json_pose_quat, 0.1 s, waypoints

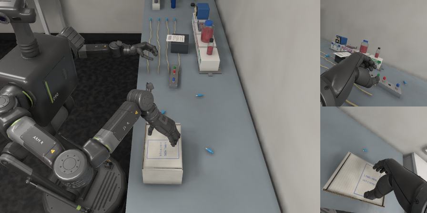R 511 -35 172, -16 1 -99, 98 11 -16, 80, tips 15 -1 125, 21 94 126, 4 94 126, -13 95 122, -28 96 106. L 311 542 120, 88 -27 -38, -43 -80 -42, 24, tips 15 -27 125, 21 -66 125, 4 -67 125, -12 -67 121, -27 -69 110. Base. Camera 671 -670 1018, -18 67 -72, 97 26 0
{"right": {"position": [0.511, -0.035, 0.172], "rotation": [0.062, -0.665, -0.743, 0.049], "gripper": 0.080, "thumb": [0.015, -0.001, 0.125], "index": [0.021, 0.094, 0.126], "middle": [0.004, 0.094, 0.126], "ring": [-0.013, 0.095, 0.122], "little": [-0.028, 0.096, 0.106]}, "left": {"position": [0.311, 0.542, 0.120], "rotation": [0.050, -0.771, 0.314, -0.553], "gripper": 0.024, "thumb": [0.015, -0.027, 0.125], "index": [0.021, -0.066, 0.125], "middle": [0.004, -0.067, 0.125], "ring": [-0.012, -0.067, 0.121], "little": [-0.027, -0.069, 0.110]}, "base": [0.000, 0.000, 0.000]}

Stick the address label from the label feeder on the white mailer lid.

{"right": {"position": [0.512, -0.035, 0.171], "rotation": [0.058, -0.665, -0.743, 0.048], "gripper": 0.079, "thumb": [0.016, -0.001, 0.125], "index": [0.021, 0.095, 0.125], "ring": [-0.012, 0.095, 0.122]}, "left": {"position": [0.298, 0.633, 0.148], "rotation": [0.175, -0.760, 0.366, -0.508], "thumb": [0.014, -0.028, 0.124], "index": [0.021, -0.067, 0.125], "middle": [0.004, -0.066, 0.125], "little": [-0.027, -0.069, 0.109]}, "base": [0.000, 0.000, -0.001]}
